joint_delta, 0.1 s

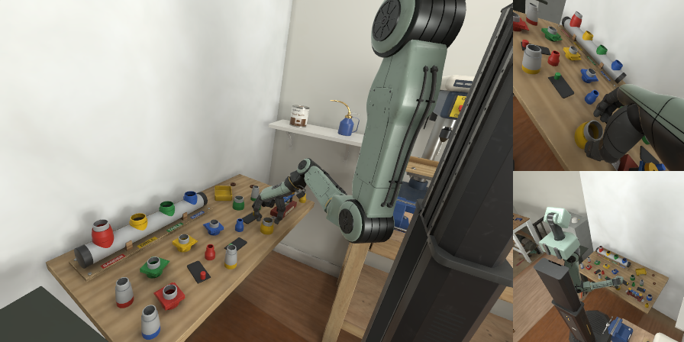R joints 55 -10 104 34 -78 -67, 375 -212 62, 0 0 -100, 99 16 0, 53, tips 20 20 148, 31 92 150, 8 92 150, -14 49 79. Torso joints 799. Base. Camera 120 588 610, 35 -85 -38, -90 -41 10

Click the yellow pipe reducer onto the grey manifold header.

R500500489501511494501t500500500i500500500m500500500r500500500 B500500500
